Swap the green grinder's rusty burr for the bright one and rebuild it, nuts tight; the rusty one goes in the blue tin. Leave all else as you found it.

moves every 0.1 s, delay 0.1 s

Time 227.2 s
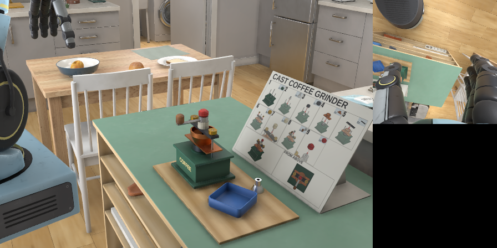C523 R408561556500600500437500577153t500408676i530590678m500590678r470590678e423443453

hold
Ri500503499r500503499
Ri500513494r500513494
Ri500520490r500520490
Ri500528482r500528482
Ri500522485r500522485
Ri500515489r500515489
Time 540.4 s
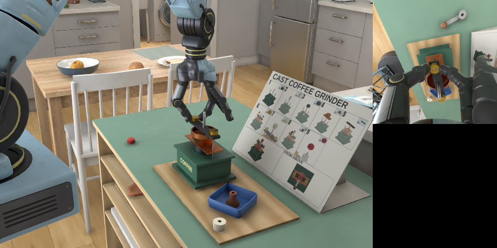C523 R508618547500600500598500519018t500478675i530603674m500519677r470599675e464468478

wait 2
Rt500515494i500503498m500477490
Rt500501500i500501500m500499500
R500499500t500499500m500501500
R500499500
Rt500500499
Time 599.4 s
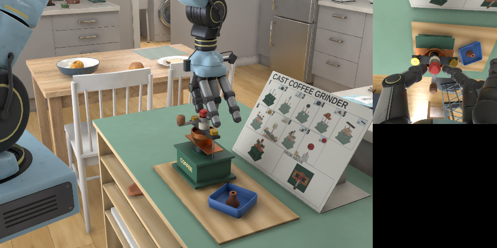C523 R514609534501600500561499421035t500470676i530623658m500528678r470622660e455461474

R500500500500448501500i500501499r500503497
R500500500500448501500r500501499
R499500499500449501500
R500500499500449501500e521500484
R501500499501448500500
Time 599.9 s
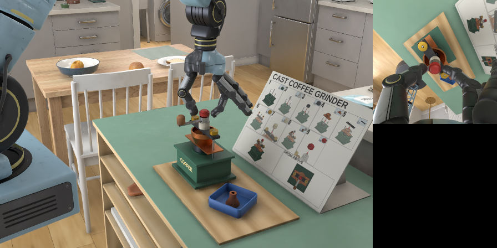C523 R514609534500600499600500500035t500470676i530624657m500528678r470625657e464461467

R500500500501448500500
R500500500500449501500
R500500500500449501500
R501500500500449500500
R500500500500449500500
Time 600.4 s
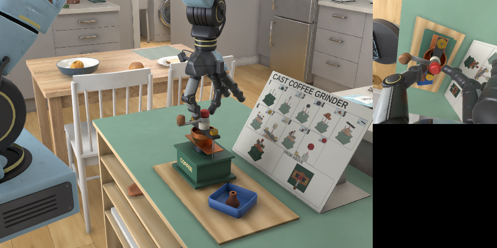C523 R515609534500600500561500580035t500470676i530624657m500528678r470625657e474462460

R499500500500448500500
R500500500500448501500
R501500499500449501500
R500500500500449500500
R500500500500449500500
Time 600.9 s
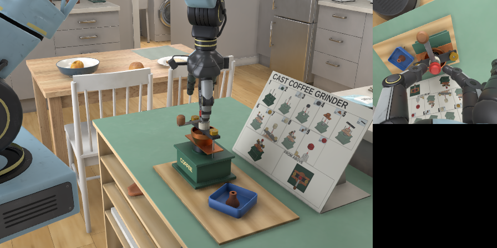C523 R515609534500600500474500597035t500470676i530624657m500528678r470625657e483464453

R500500500500448500500e523509484
R501500500500448501500
R501501500500449501500
R499500500500449500500
R499500500501449500500t500502500m500498500
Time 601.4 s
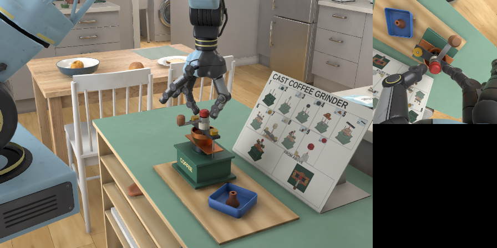C523 R515609534500600500407500538035t500470676i530624657m500528678r470625657e494469446

R500500500500448500500t500505500m500495500
R501501499500450500500
R500500501500465500500t500505500m500495500
R500500500500484500500t500505500m500499500
Rt500506498i500499502m500490497r500498502
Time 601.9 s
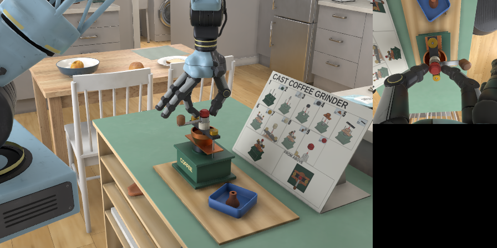C523 R515609534500600500407500462027t500474676i530624657m500524678r470625657e501474441

Rt500514495i500496504m500477491r500495505
Rt500521491i500493506m500466484r500493506
Ri500493506r500492507
Rt500522491i500492506m500466484r500492506
Ri500492506r500492506
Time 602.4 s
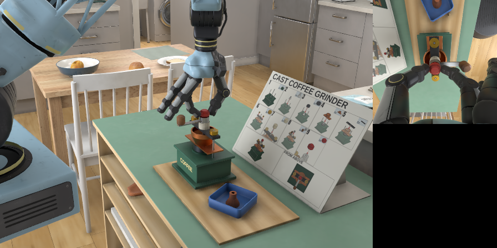C523 R515609534500600500408500462023t500476675i530618662m500522677r470618663e501474441

Ri500492506r500492506
R499499500500508500500i500492505r500492505
R499499500500526500500i500492505
R499499500500543500500i500492505r500497502
R500499500500551500500i500492505r500495503
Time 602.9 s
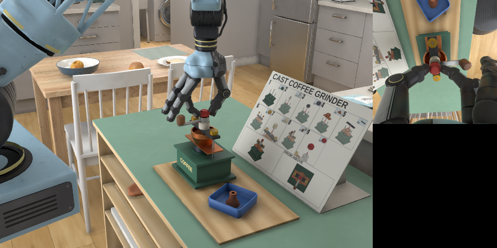C523 R515609534500600500401500484023t500476675i530606671m500522677r470606671e498472443

R500500500500552500500e481489512
R500499500500552500500m500467485r500497501
R500499500500552500500r500499500
R500499500500551500500r500498501
R500500500500551500500r500496502
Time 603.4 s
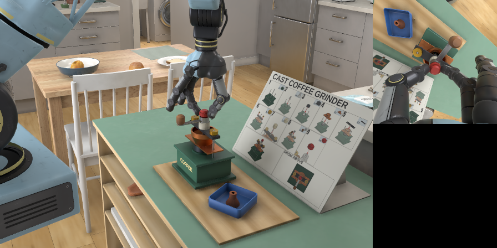C523 R515609534500600500427500569023t500476675i530599675m500522677r470602673e488466450

R500499500500552500500
R500499500499552500500
R500500500499551500500r500498501
R500500500500551499500
R500499500500551499500
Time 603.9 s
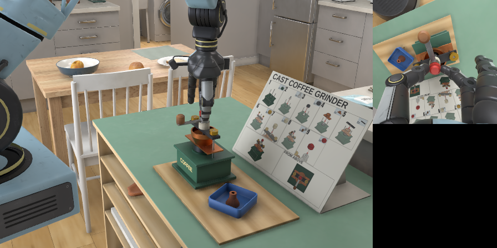C523 R515609534499600500509500600023t500476675i530599675m500522677r470598675e477463457

R500499500500551500500e484496512
R500500500500552500500
R500499500500552500500
R500499500499551500500
R500500500499544500500
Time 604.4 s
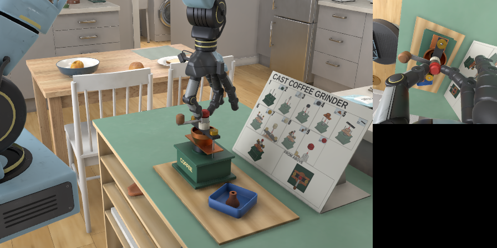C523 R514609534500600500585500553023t500476675i530599675m500522677r470597676e469461464

R500499500500535499500
R500499499500528499500
R500499499500526500500
R501500500500526500500
R501500500500527500500
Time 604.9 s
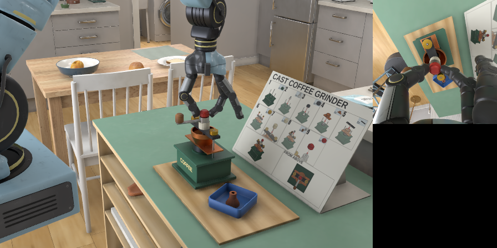C523 R514609534500600500600500498023t500476675i530599675m500522677r470597676e463461468

R500499499500527500500
R500499499500527500500
R500499499500527500500
R501500500500527500500
R501500500499527500500e493501506
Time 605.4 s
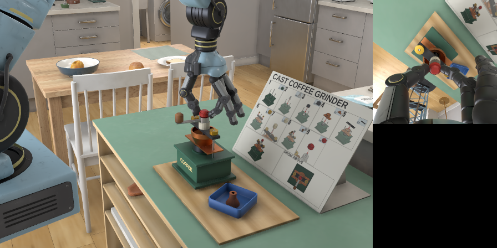C523 R514609534500600500588500452023t500476675i530599675m500522677r470597676e458461472

R500499499500526500500
R500500499500519500500
R499500498500510500500
hold
hold
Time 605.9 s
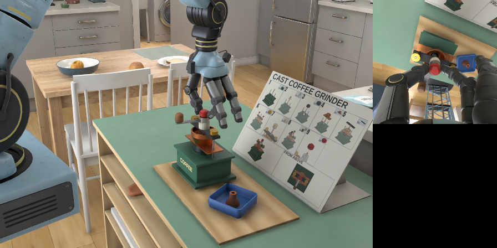C523 R515609535500600500568500427023t500476675i530599675m500522677r470597676e456461474

hold
hold
R499499498500501500500
R499499498500510500500
R499500498500520500500
R499500499500526500500
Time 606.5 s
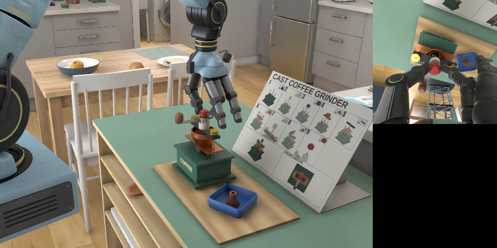C523 R515609534500600500561500421023t500476675i530599675m500522677r470597676e455461475

R500500499500527500500
R501499500500527500500
R501499500500526500500
R501500499500517500500
R499500499
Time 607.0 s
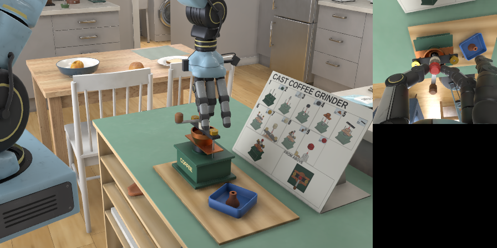C523 R515609534500600500521500402023t500476675i530599675m500522678r470597676e451462478

hold
hold
R500500500500500500500
hold
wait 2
R500500500
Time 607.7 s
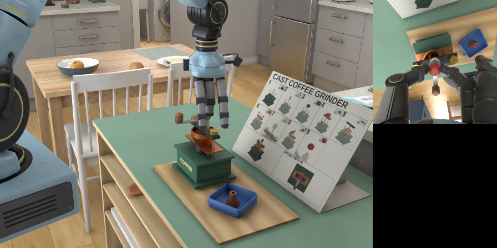C523 R515609535500600500518500402022t500476675i530599675m500521677r470597676e450463478

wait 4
R498500499t500511496m500483494
R496500499t500499500m500499500
Rm500501500
R497500499
Rt500500499
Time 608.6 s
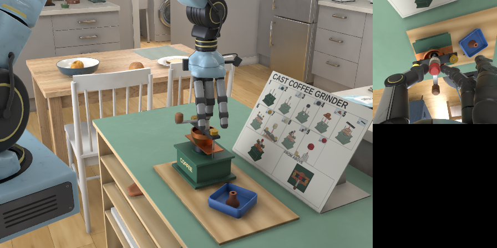C523 R515609534500600500518500402027t500474676i530599675m500524678r470597676e450462478

Rt500504499i500525482m500493498r500527482
Rt500514496i500519487m500479493r500521486
Rt500522492i500509494m500468486r500510494
Rt500523491i500492505m500466484r500498502
Rt500524490i500492505m500465483r500496503
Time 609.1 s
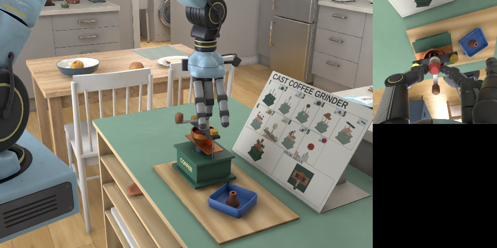C523 R514609534500600500518500402024t500475675i530613666m500522677r470611668e450462478

Rt500525489i500492505m500463481r500498501
Ri500492505r500497502
Ri500492505r500496503
Ri500492505r500495503
Ri500492504r500497502
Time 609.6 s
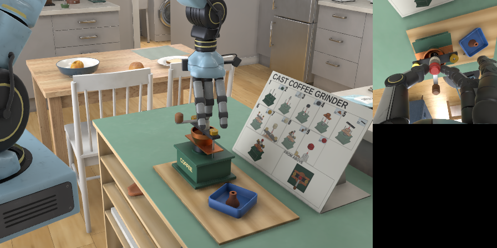C523 R514609534500600500518500402023t500476675i530601673m500522677r470608670e450462478

hold
R500499500500499500500r500498501
R500499500500505500500i500498501r500499501
R500499500500515500500
R500499500500524500500
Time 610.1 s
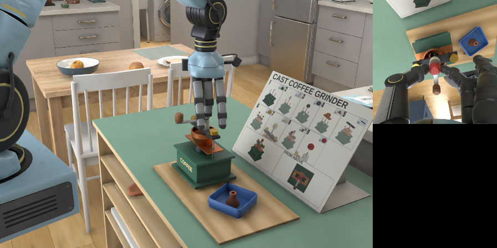C523 R514609534500600500509500400023t500476675i530595676m500522677r470606672e449463479

R500499500500527500500r500502499
R500499499500527500500
R500499499500527500500
R500499499500522500500
R499499500500512500500
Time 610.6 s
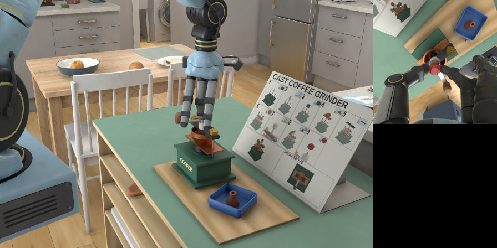C523 R515609534500600500465500406022t500476675i530595676m500521677r470606671e445464483

hold
hold
R500500500
hold
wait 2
R500500500
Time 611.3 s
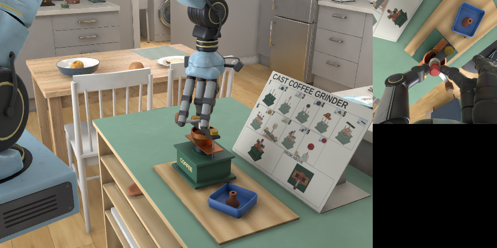C523 R516609534500600500462500407021t500477675i530595676m500521677r470606671e445464483

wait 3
Rt500523491m500465483
R498499501t500511496m500482493
R496499501t500499500m500499500r500501500
Rm500501500
hold
R498500501500501500500t500500499r500501500
Rt500499500m500500499
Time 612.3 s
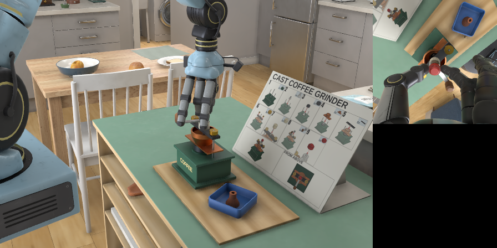C523 R515609534500600500462500407027t500474675i530595676m500524678r470606671e444464483

Rt500495500i500504498m500505500r500501500
Rt500490500i500516491m500510500r500509493
Rt500487500i500520488m500512500r500510493
Rt500492500i500519488m500508500r500507495
Ri500514490r500514489
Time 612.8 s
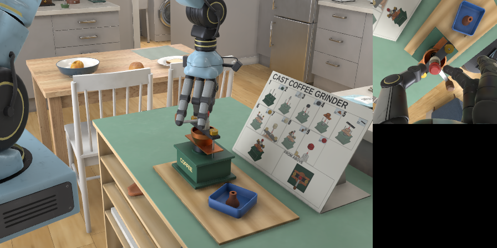C523 R514609534500600500461500408046t500464675i530610668m500534678r470612668e444464483

R501500499t500499501i500511492r500510492
Rt500500501i500508494r500508493
Rr500504496
hold
Rr500502498
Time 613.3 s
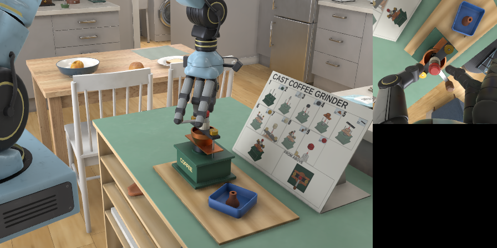C523 R515609534500600500461500408050t500462676i530624658m500536678r470623658e444464483

hold
R500494500t500496500i500501499m500504501
R500483500t500493500m500507501
R500468500t500489500m500510500
R500456499t500490500m500510500
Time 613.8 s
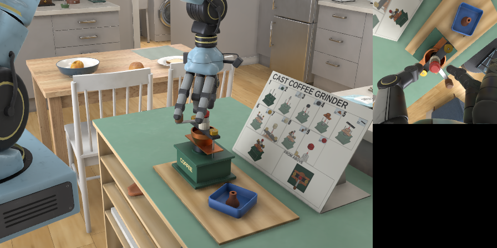C523 R515603534500600500461500408061t500457676i530623658m500541678r470625657e442462481

R500451500i500502498
R500451500
R500459501m500501500
R500469500
R500482500
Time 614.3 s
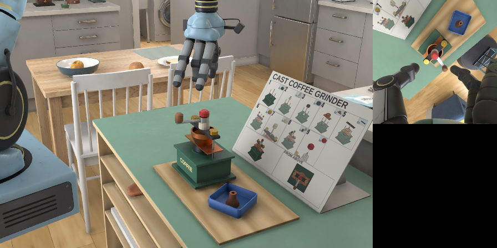C523 R515581534500600500461500408074t500451676i530623659m500548678r470625657e437454471

hold
R500499500
hold
hold
hold
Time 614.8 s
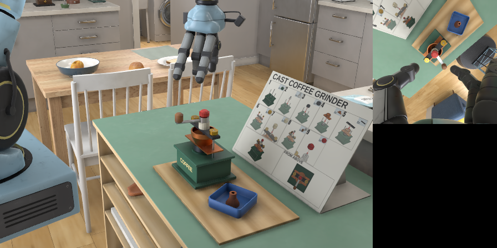C523 R515579534500600500461500408074t500451676i530623659m500548678r470625657e437454471

hold
hold
hold
hold
hold
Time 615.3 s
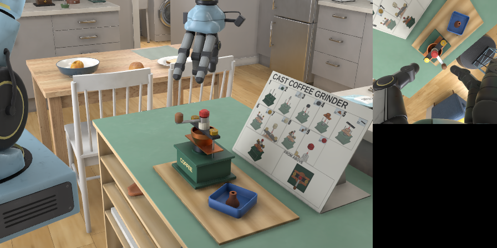C523 R515579534500600500461500408074t500451676i530623659m500548678r470625657e437454471

done
